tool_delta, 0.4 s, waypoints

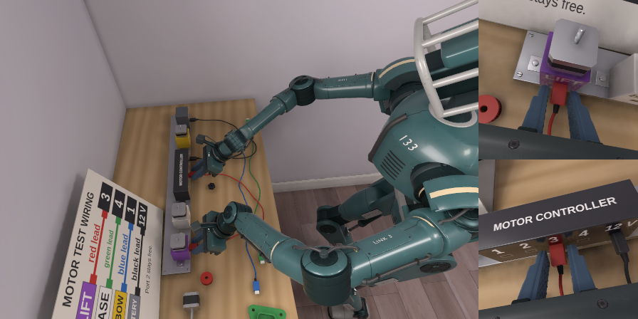R -177 892 676, -71 70 -7, -10 0 99, 25. L -149 891 401, -62 78 -5, -10 -1 100, 25. Base. Camera 936, -2 77 64, 100 2 0

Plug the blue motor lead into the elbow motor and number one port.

R514507443500500500500 L508498442500500500500 B500500500
